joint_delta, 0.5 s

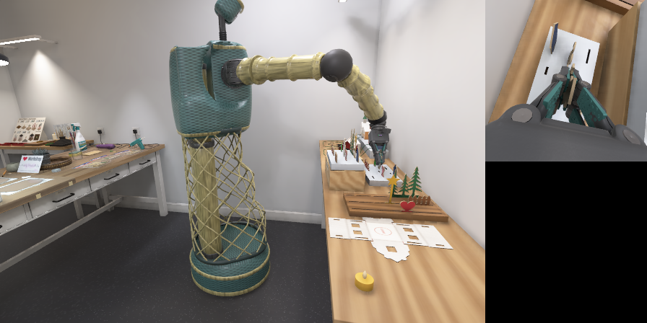R joints 90 67 61 95 72 91 155, 621 -626 83, -29 -46 -84, -85 53 0, 2. Torso joints 781. Base. Camera -343 -1543 434, 28 92 -27, 95 -31 -5

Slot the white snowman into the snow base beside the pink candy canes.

R500502500499500499497498 B500500500
